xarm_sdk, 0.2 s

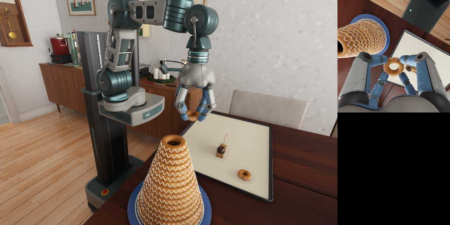R 493 -186 252, 0 1 -100, 28 96 1, 49, tips 0 -34 157, 34 0 157, 0 34 157, -34 0 157. Base. Camera 684 -660 478, -46 78 -41, 85 52 4
arm.set_servo_cartesian([493.0, -186.4, 251.7, 179.6, -0.2, 163.6])
arm.set_gripper_position(262)
arm.move_thumb(0.0, -34.1, 156.8)
arm.move_index(34.3, 0.0, 157.0)
arm.move_middle(0.0, 34.3, 156.8)
arm.move_ring(-34.0, 0.0, 157.0)
base.move(0.0, 0.0, 0.0)

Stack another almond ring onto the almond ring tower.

arm.set_servo_cartesian([500.2, -240.2, 266.6, 179.9, 0.0, 163.5])
arm.set_gripper_position(181)
arm.move_thumb(0.0, -31.6, 156.0)
arm.move_index(29.5, 0.0, 155.4)
arm.move_middle(0.0, 29.5, 155.3)
arm.move_ring(-30.2, 0.0, 155.8)
base.move(0.1, 0.0, 0.0)
